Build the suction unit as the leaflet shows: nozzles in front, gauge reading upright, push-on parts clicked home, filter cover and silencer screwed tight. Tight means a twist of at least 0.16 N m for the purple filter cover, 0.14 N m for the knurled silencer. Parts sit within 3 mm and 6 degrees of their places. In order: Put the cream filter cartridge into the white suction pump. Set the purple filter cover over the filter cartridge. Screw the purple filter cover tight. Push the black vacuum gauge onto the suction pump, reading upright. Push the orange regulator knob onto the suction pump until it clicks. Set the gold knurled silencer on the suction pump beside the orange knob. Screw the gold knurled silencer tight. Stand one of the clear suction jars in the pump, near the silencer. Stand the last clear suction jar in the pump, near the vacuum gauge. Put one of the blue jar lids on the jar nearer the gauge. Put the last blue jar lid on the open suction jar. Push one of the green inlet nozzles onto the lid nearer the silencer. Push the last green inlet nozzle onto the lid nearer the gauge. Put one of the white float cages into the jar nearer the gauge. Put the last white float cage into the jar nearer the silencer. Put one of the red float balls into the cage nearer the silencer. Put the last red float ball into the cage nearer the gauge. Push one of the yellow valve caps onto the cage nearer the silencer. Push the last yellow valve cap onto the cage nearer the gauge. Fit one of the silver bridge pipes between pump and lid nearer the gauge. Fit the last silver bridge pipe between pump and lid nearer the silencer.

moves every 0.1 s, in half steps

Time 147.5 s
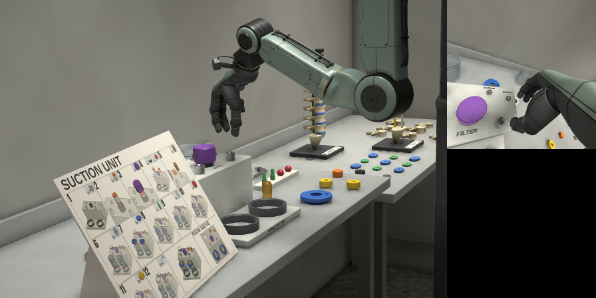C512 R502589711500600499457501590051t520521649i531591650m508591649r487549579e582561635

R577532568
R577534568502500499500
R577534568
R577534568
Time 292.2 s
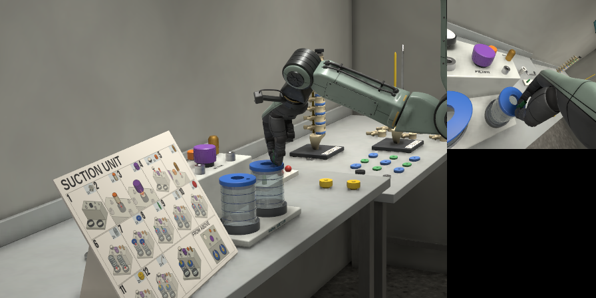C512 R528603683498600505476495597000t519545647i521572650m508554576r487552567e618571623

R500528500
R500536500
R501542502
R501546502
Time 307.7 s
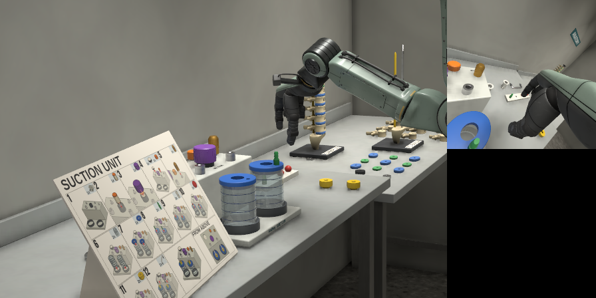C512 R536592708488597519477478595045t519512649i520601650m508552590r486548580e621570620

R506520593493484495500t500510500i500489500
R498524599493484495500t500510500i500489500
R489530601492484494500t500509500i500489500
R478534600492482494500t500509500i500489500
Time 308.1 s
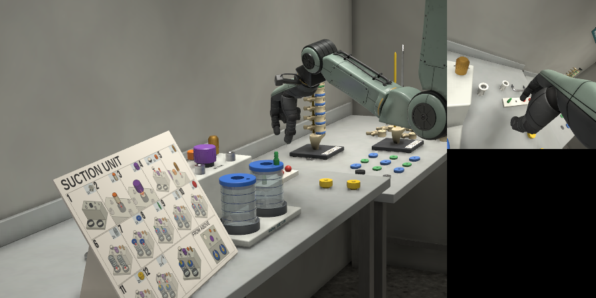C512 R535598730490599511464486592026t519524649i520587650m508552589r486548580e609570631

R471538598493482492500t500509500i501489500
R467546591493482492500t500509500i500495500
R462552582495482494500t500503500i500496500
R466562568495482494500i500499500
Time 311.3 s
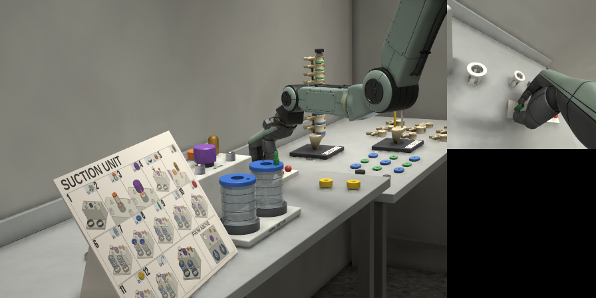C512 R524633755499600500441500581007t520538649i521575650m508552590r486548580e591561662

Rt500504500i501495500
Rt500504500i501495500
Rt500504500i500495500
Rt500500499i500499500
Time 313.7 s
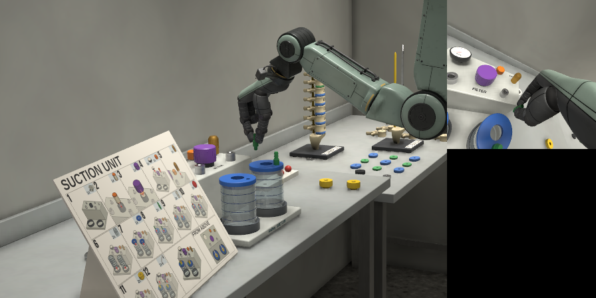C512 R516592699498600503439496579000t519544648i522568650m508554576r486552568e606570630

R484494392
R484496392
R484498392498498501500
R484502392
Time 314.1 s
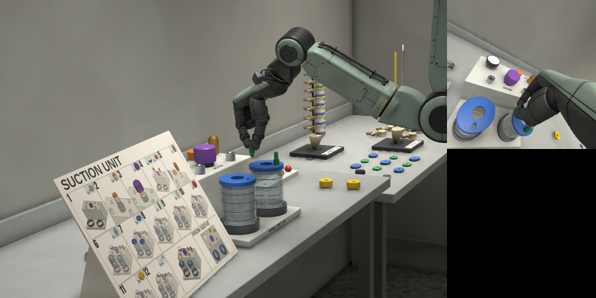C512 R513591675497600504438495578000t519544648i522568650m508554576r486552568e612571626

R485508397
R487516417
R490524443498498501500
R495522470
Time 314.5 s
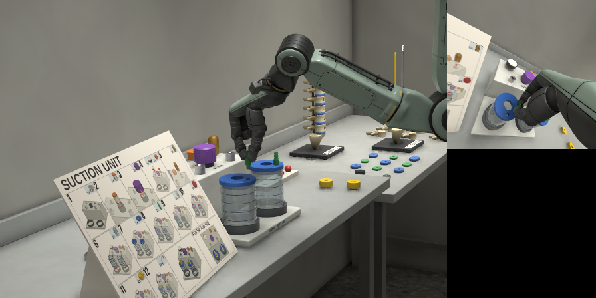C512 R510594654496600504438494578000t519544648i522568650m508554576r486552568e614571625

R499510490
hold
hold
hold
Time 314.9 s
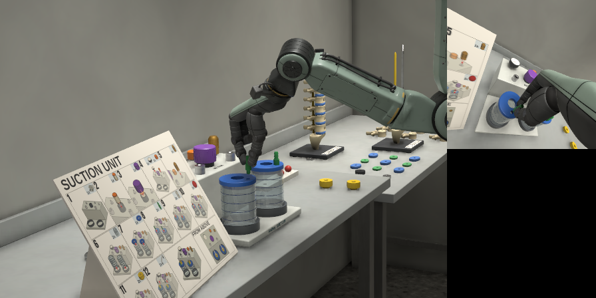C512 R510595653496600503437495578000t519544648i522568650m508554576r486552568e615571625

hold
hold
R497498500
hold
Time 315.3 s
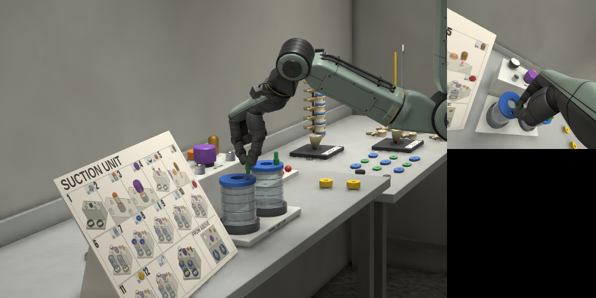C512 R510595653496600503437495578000t519544648i522568650m508554576r486552568e615571625

hold
R500502500
R501508502499500496500
R500514503499500493500
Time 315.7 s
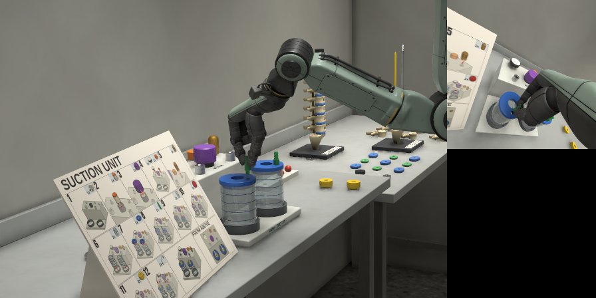C512 R510596653497600503437496578000t519544648i522568650m508554576r486552568e614571625

R498514501
R500510500
R500508500
R501508502
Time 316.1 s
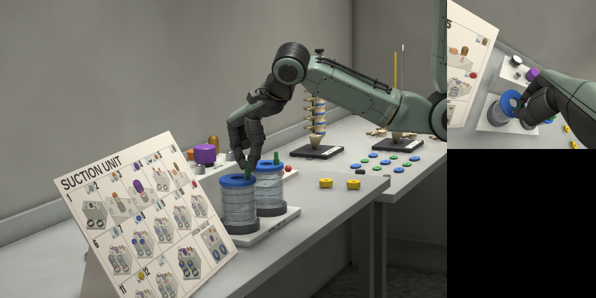C512 R510598653499600503437497578000t519544648i522568650m508554576r486552568e614571625

R501508502
R500510500
hold
Rt503512496
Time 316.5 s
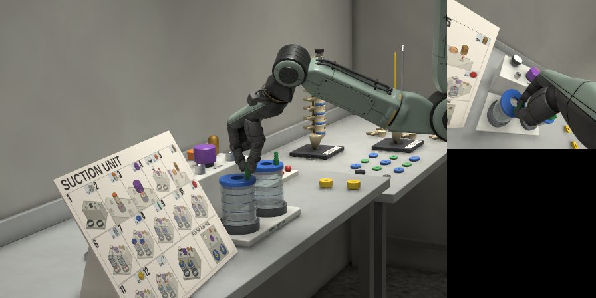C512 R510599653499600503437497578000t519545648i522568650m508554576r486552568e614571625

hold
hold
R503510500t504519493i504479491
R503512500t505526490i505473488
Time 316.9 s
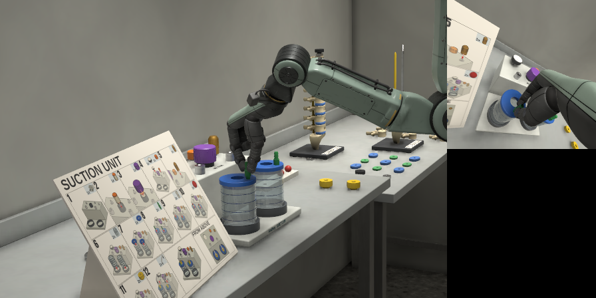C512 R510599653499600503437497578000t519545648i522568650m508554576r486552568e614571625

R502516499t505526489i505473487
R500522500
R501526502
R501530502t504526489
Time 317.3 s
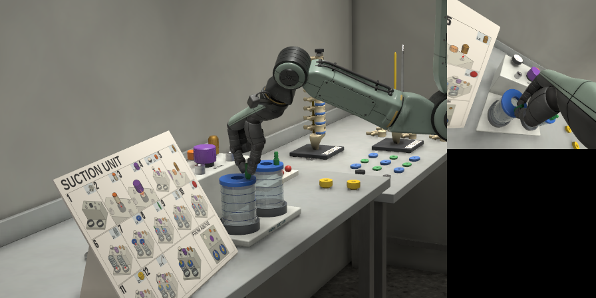C512 R510600653498600503437496578000t519545647i522567649m508554576r486552568e614571625

R501534502
R503530500
hold
hold
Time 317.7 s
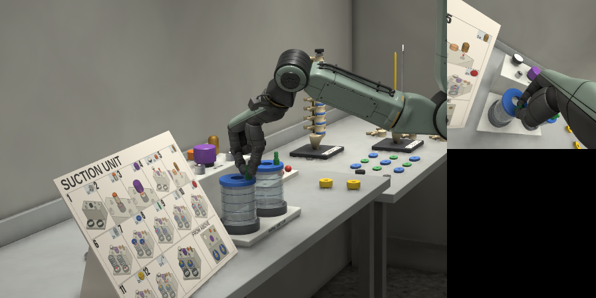C512 R510601653497600503437496578000t518544647i522566649m508554576r486552568e615571625

R501524502
R500518503
R500514503
R500510503
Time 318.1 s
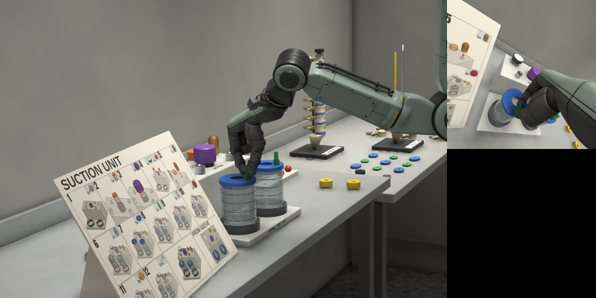C512 R510601653498600503437496578000t518544647i522566649m508554576r486552568e615571625

hold
hold
R501508502t502514496i502487495
Rt500501500i500499500
R500506503t500499500i500501500
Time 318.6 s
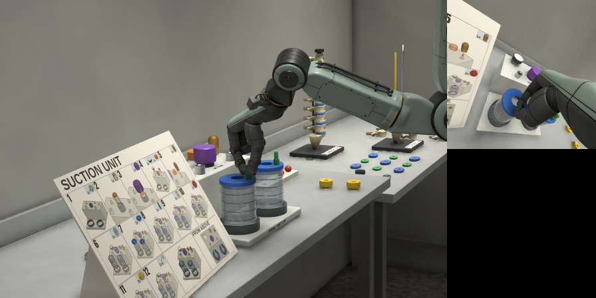C512 R510601653499600503437497578000t518543648i522567649m508554576r486552568e615571625

R501506502
R500504500t500500499i500501500
Rt500500499i500501500
R500502500t500496500i499505500m500500501r500500501
R501496502t501491501i498512500m500501504r500498505
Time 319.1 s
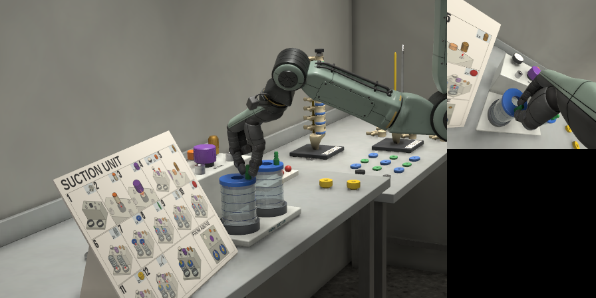C512 R510601653499600503437497578004t518539647i522571649m508554577r486552568e614571625

R500478500t502485501i498517500m500498508r500497508
R500458503t501487501i498514501m500496507r500497508
R504448520500496500500t500489500i499511500m500499507r500499506
R508446543499490498500i500505500m500500505r500500504
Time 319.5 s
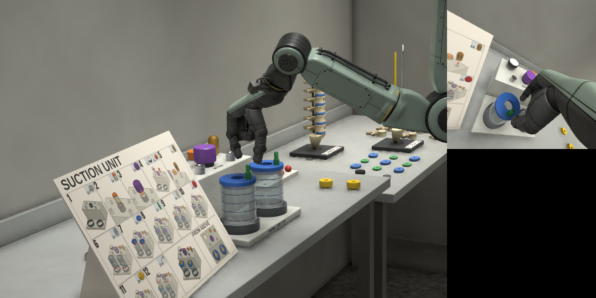C512 R510593655499600503436497577025t519525648i519587650m508551585r486548577e612571625

R512456569499486498500t500497500m500500503
R514470588500484500500m500500502
R514482596500482500500
R511486599500482500500m500501501
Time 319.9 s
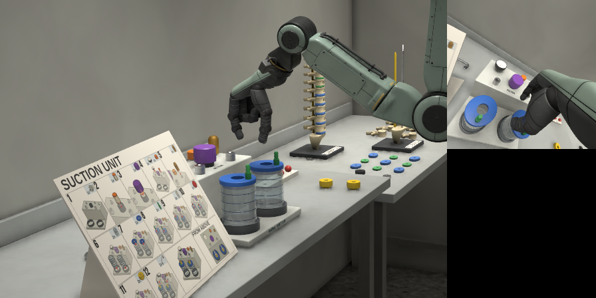C512 R513585676499600502426498567030t519522648i520590650m508552589r486549579e608571627

R504490600500482500500
R498494599502482499500
R492496599502482499500
R485496597500482500500
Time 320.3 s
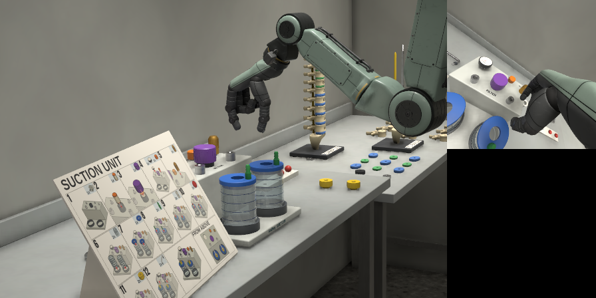C512 R512584698500600501417499556030t519522648i520590650m508553589r486549579e600569636

R477500596500482500500
R470504594503482500500
R466514590503484500500
R462528585500484500500
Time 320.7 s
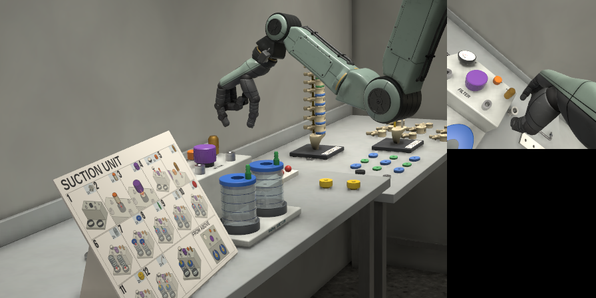C512 R505586719500600501410500544030t519522648i520590650m508553589r486549579e589565650

R461544578500482500500
R465556570501482502500
R469572556501482502500
R474582543501482502500
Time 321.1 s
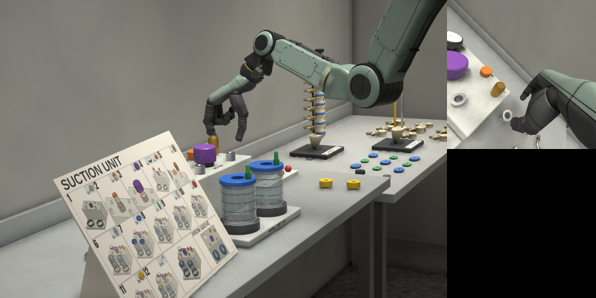C512 R499598732500600500405500532030t519522648i520590650m508553589r486549579e582558663

R481590530501482502500
R489592518502484499500
R494580505502486499500
R496558498501490502500
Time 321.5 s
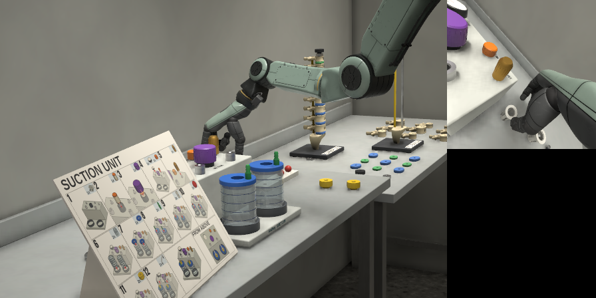C512 R496616737501600500402501519030t519522648i520590650m508553589r486549579e579554669

R499530496501494502500
R500508497
hold
hold
hold
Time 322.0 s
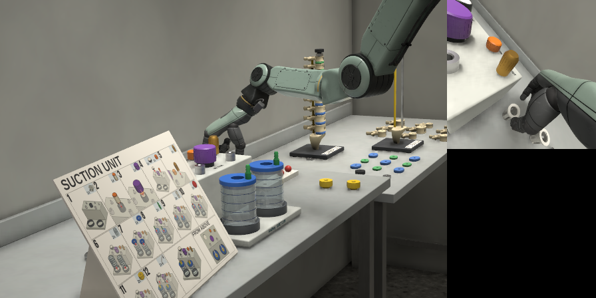C512 R496620737500600500401500517030t519522648i520590650m508553589r486549579e579554670

R500512500
R502522499500502500500
R502526499
R499526498
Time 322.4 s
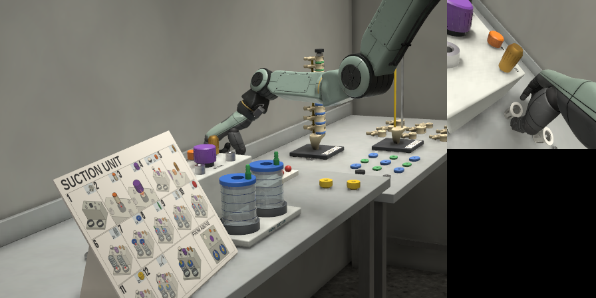C512 R496624737500600500402500518030t519522648i520590650m508553589r486549579e579554670

R497520500
R500514500
hold
hold
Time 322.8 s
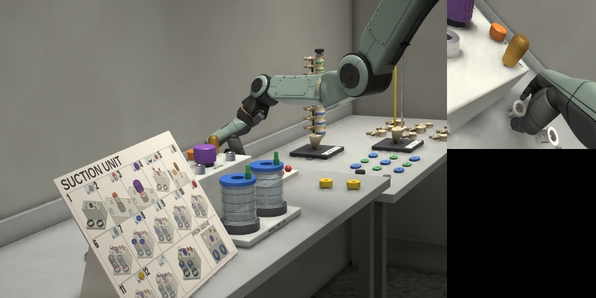C512 R496627737500600500402500518030t519522648i520590650m508553589r486549579e578553670

hold
Rt500503500i499498500
Rt500505500i499496500
Ri500496500
Rt500504500i500496500
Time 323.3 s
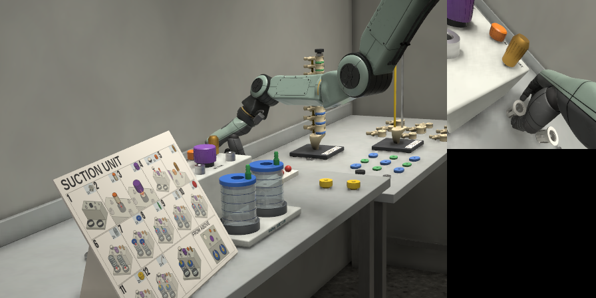C512 R496627737500600500402500518025t519526648i519587650m508553589r486549579e578553670

Rt500503500i500496500
Rt500503500i500496500
Rt500504500i500496500
Rt500501500i500499500
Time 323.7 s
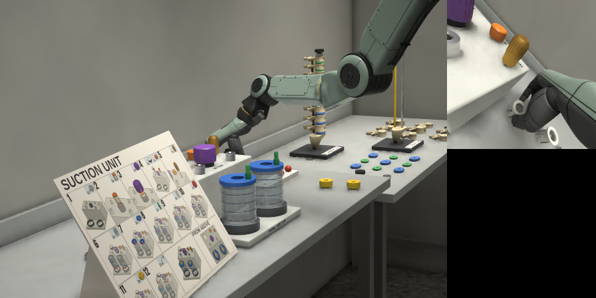C512 R496627737500600500402500518021t519528649i520584650m508553589r486549579e578553670

Rt501504499i501496499m500500499r500500499
Rt501508498i501492498m500500496r500500496
R500490500500498500500t501509498i501491498
R500472500500494500500t501509498i501491498m500500496r500500496
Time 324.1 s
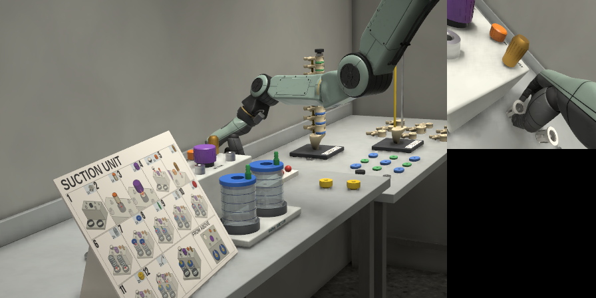C512 R496626737500600500401500517019t520530648i520583649m508553586r486549576e578553670

R500448497500492500500m500500496r500500497
R502422496500490500500m500500496r500500497
R505406493500488500500m500500496r500501497
R507400489500486500500
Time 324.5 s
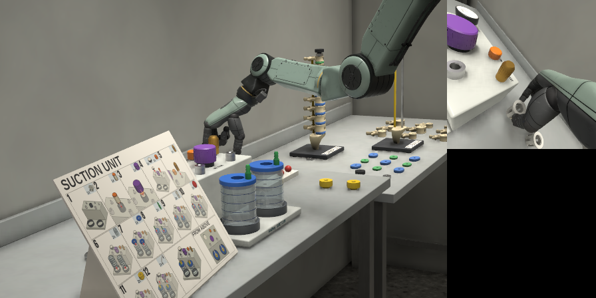C512 R496611736500600501400500509019t520530648i520583649m508553581r486549572e579554670

R510400481499486498500m500500496r500501497
R513402473497486500500
R519408460497486500500m500501497r500501497
R525418447499486498500
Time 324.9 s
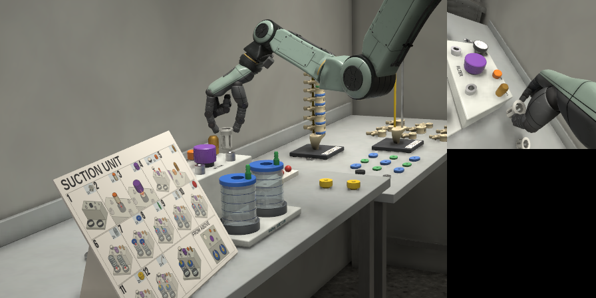C512 R499589730500600501400500499019t520530648i520583649m508553577r486550569e580555669

R529432433499486498500
R532448420499486498500
R531466410496486498500
R527484403496486498500
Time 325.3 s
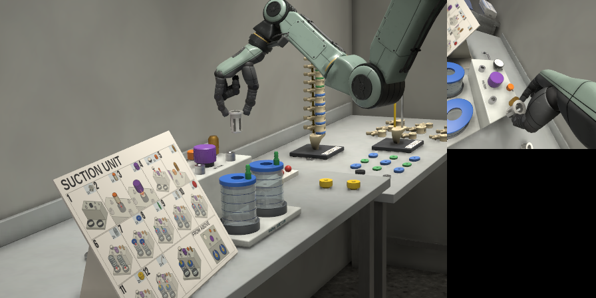C512 R506577713500600501401500489019t520530648i520583649m508554576r486551568e584559662

R522500400499486498500
R515510398499486498500
R507516397497486500500
R499518398497486500500
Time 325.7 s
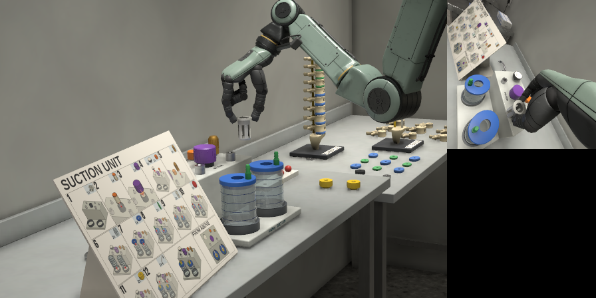C512 R510578694500600501402500480019t520530648i520583649m508554576r486551568e590565649

R492520399499486498500
R485520400499488498500
R479522402497488500500
R477526409497486500500
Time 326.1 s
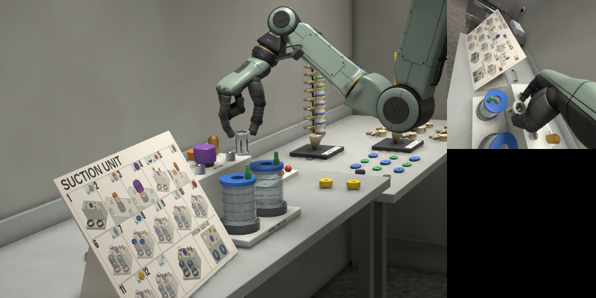C512 R507583669501600501405501469019t520530648i520583649m508554576r486551568e595568639

R480528425498488501500
R488530449498490501500
R494522474498494501500
hold
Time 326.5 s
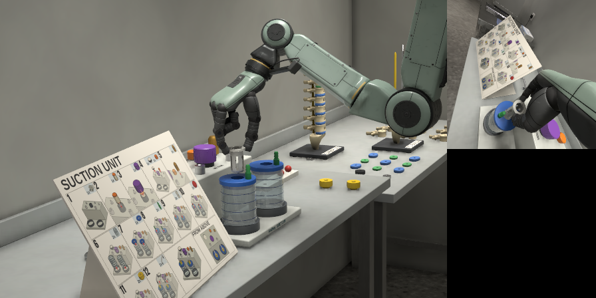C512 R504589657501600501407501462019t520530648i520583649m508554576r486551568e597569634

R500502500
hold
R500500500
R500504500
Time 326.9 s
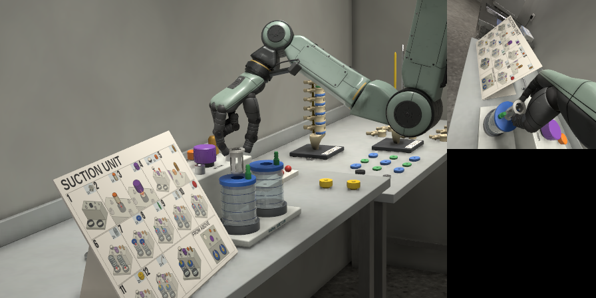C512 R504589656500600500407500462019t520530648i520583649m508554576r486551568e597569634

R500512503
R501516504
R500514503
R500516500
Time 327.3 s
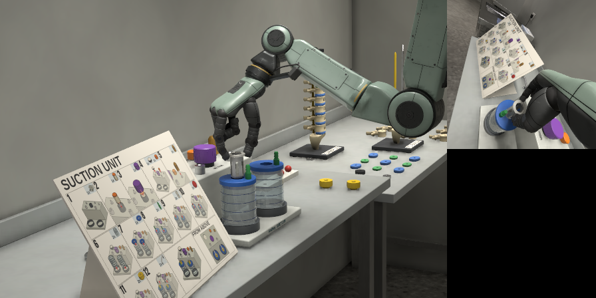C512 R504592657500600500407500462019t520530648i520583649m508554576r486551568e598569634

R502522499
R500528500
R500528500
R500528500
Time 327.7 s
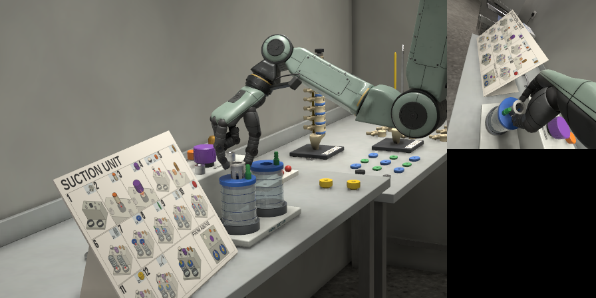C512 R504598657500600500407500462019t520530648i520583649m508554576r486551568e600570633

R500528500
R500524500
R500514500
hold
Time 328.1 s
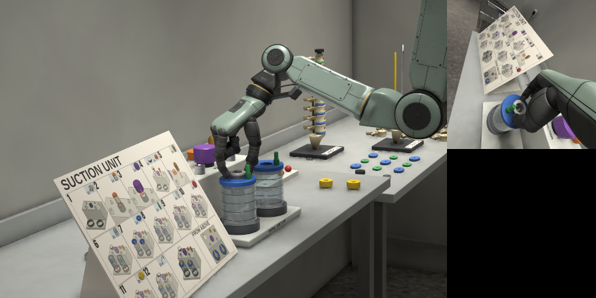C512 R504603657500600500407500462019t520530648i520582649m508554576r486551568e601570632

hold
hold
Rt500504499i500496499
Rt500500501i500499500
R502500499t500499500i500501500
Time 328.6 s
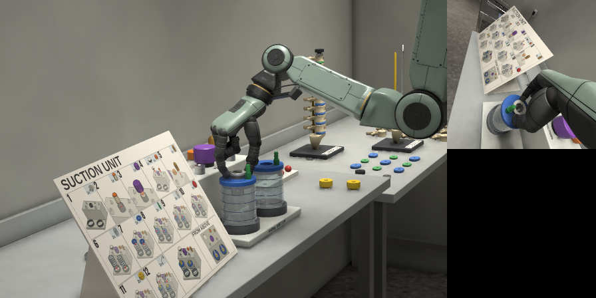C512 R504603657500600500407500462021t519529649i520583649m508554576r486551568e602570632

Ri500501500
R500498500t500499500i500501500
R498494501t500499500i500501500
R500478503500506500500t500496500i500504500
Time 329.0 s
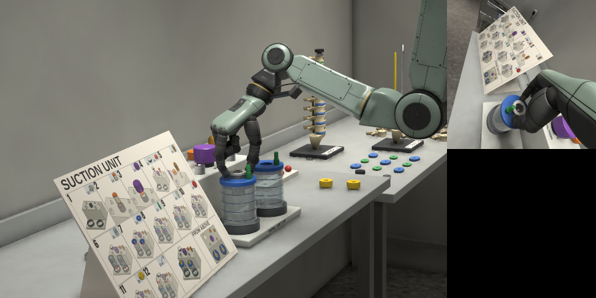C512 R504602657500600500407500462023t519527648i520584649m508554576r486551568e601570632

R502460509500516500500m500500501r500500501
R510454533500524500500t501496500i500503500m500499506r500498505
R518460561500528500500i500502500m500500507r500499506
R523474585500532500500t500498500m500500507r500499507
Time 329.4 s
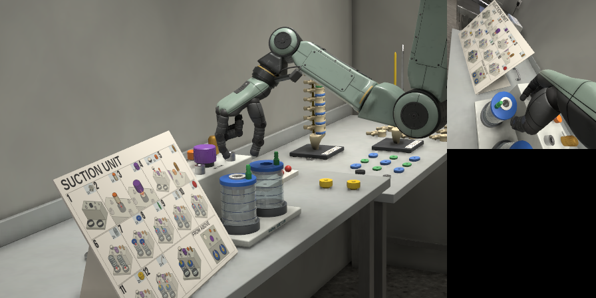C512 R507592667500600500402500481029t520523648i520589649m508553582r486549573e601570633

R525488600500532500500m500500507r500499506
R524496605500532500500m500499506r500499505
R523504607502532499500i500501500
R519508605502532499500
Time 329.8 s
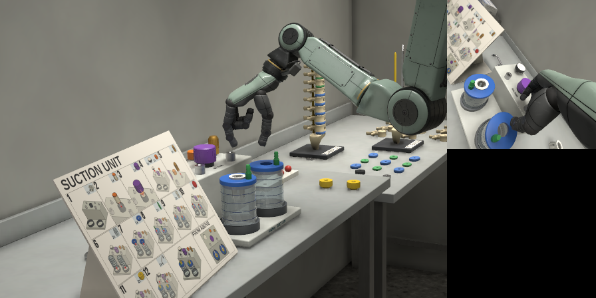C512 R512592690500600500400500506030t520522648i520590649m508552589r486548579e600569638

R514510606502532499500r500500501
R510512607502532499500
R504512610502532499500
R497512608503532500500
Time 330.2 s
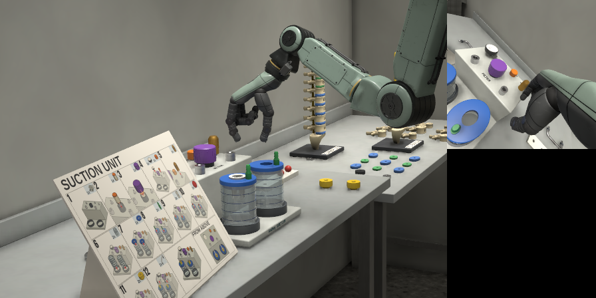C512 R514594714500600499405500530030t520522648i520590649m508552589r486548580e596567646

R493512606503532500500
R489514607502532499500
R483516607503532500500
R479520605503532500500
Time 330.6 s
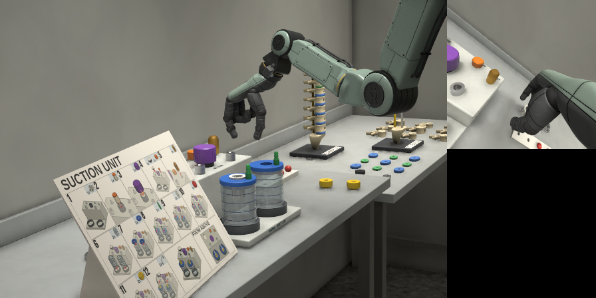C512 R511598737500600499415501552030t520522648i520590649m508552589r486548580e589562658

R477526602503532500500
R474534596503532500500
R475544587503532500500
R477558572504530499500
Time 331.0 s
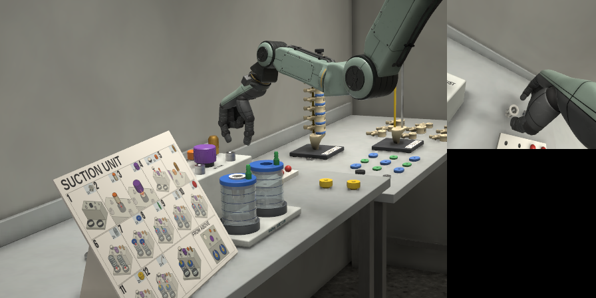C512 R506606758500600498430502571030t520522648i520590649m508552589r486548580e581555670

R483568557504528499500
R489564536503526500500
R493554516504520502500
R495536504504512502500
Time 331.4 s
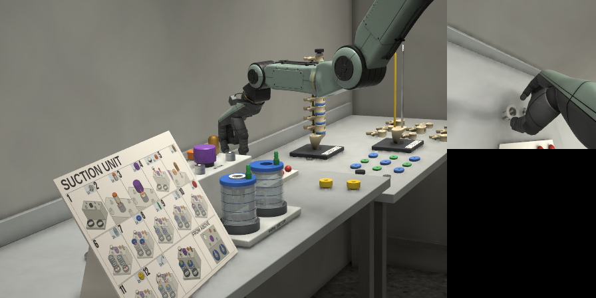C512 R504619765500600499443501582030t520522648i520590649m508552589r486548580e576549675

R497516497503506500500
hold
hold
R500502500
